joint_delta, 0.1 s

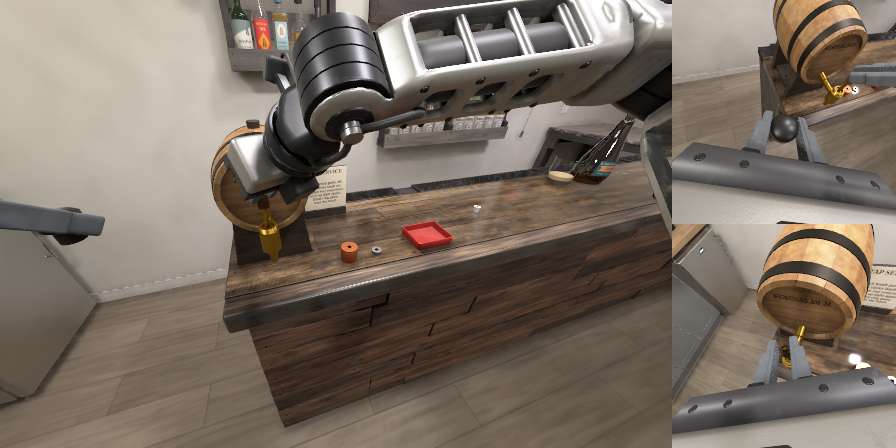R joints 128 33 -101 121 -103 59 71, 446 -8 211, 67 36 -65, 48 -88 0, 17. L joints 97 71 -58 136 -90 76 39, 391 181 226, 66 -37 -66, -50 -87 -1, 32. Torso joints 427. Base. Head -17 33. Camera 125 -26 350, 80 -24 -54, -29 -96 0

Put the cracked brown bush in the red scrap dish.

R519507518482543514467483 L499500500501499499500490
